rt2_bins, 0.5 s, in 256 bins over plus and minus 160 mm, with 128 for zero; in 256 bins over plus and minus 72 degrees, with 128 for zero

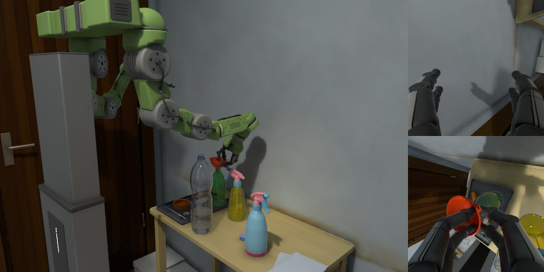R 583 -76 227, -2 54 -84, 20 -82 -54, 0, tips 18 -4 146, 18 10 146, -18 9 146, -18 -7 145. L 578 357 509, 81 -12 -58, -56 14 -81, 126, tips 18 74 147, 18 -74 147, -18 -74 147, -18 74 147. Base. Camera -505 -1035 681, 69 69 -22, 71 -71 -1

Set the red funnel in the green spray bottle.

0 128 128 128 128 128 128 246 128 119 131 128 141 133 128 140 132 128 117 131 113 93 83 164 157 129 23 128 123 129 128 136 129 128 136 129 128 120 129 128 128 128
